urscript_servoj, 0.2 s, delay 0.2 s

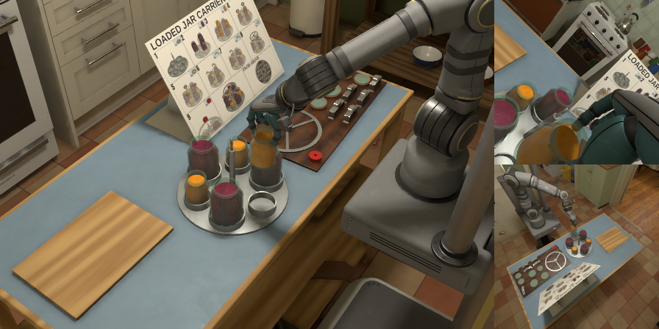R joints -76 -10 -26 125 -46 51 81, 360 218 1028, 0 0 -100, 99 -10 0, 27, tips 13 12 104, 13 66 105, 5 37 53. Torso joints 536. Base. Camera -148 986 1816, 42 -59 -69, -81 -59 0
servoj([-1.3316, -0.1701, -0.4597, 2.1733, -0.8013, 0.8839, 1.4189])
rq_move(169)
set_thumb([0.013, 0.012, 0.104])
set_index([0.013, 0.066, 0.105])
set_middle([0.005, 0.037, 0.053])
set_torso([0.536])
set_base([0.000, 0.000, 0.0000])

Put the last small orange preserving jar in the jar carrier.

servoj([-1.3063, -0.1174, -0.4671, 2.2875, -0.8941, 0.6821, 1.4779])
rq_move(217)
set_thumb([0.014, 0.032, 0.100])
set_index([0.015, 0.047, 0.102])
